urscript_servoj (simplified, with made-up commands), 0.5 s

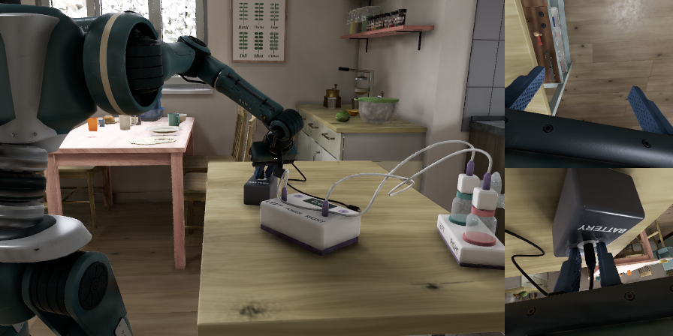R joints 95 -4 121 111 -56 -95 -145, 424 -400 74, 59 36 -72, -53 85 0, 21. L joints 102 6 -86 87 -78 96 -98, 413 -49 251, 0 0 -100, 0 100 0, 110. Torso joints 445. Base. Camera -712 -595 374, 95 19 -24, 20 -98 1
right: servoj([1.6592, -0.0755, 2.1094, 1.9404, -0.9827, -1.6571, -2.5389])
right: rq_move(205)
left: servoj([1.7808, 0.1110, -1.5047, 1.5270, -1.3653, 1.6672, -1.7075])
left: rq_move(0)
set_torso([0.445])
set_base([0.000, 0.000, 0.0000])

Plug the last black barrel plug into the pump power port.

right: servoj([1.6731, -0.0633, 2.0626, 1.9666, -1.0333, -1.6923, -2.5456])
right: rq_move(191)
left: servoj([1.7802, 0.1108, -1.5051, 1.5279, -1.3658, 1.6666, -1.7066])
set_base([0.000, 0.000, 0.0001])
